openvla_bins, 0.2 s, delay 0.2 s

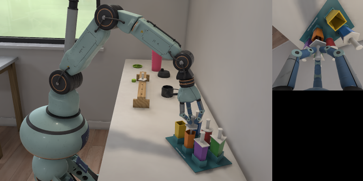R 231 123 1074, 18 95 24, 85 -28 45, 10, tips 0 -11 146, 12 7 145, -12 7 145. Base. Camera 673, 3 -93 -38

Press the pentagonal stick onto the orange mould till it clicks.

128 134 130 128 128 128 0 128 128 128 128 128 128 128 128 128 128 128 128
